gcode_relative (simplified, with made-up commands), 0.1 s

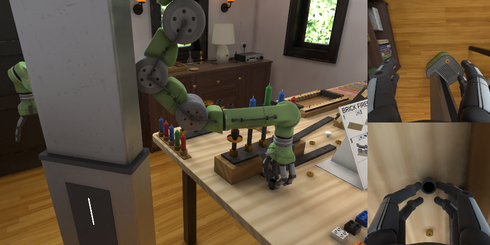R 194 -504 30, 0 0 -100, 76 65 0, 27, tips 18 -21 147, 18 22 147, -18 19 147, -18 -20 146. L 128 464 128, 0 0 -100, 70 -71 0, 126, tips 18 74 147, 18 -74 147, -18 -74 147, -18 74 147. Base. Camera -651 -423 599, 88 27 -40, 29 -96 -2

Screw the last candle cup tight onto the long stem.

T1 G91 G1 X0.0 Y0.0 Z0.0 A0.0 B0.0 C0.0 S26.1
T1 M100 (middle) 0.0 -1.4 0.0
T1 M100 (ring) 0.0 1.2 0.0
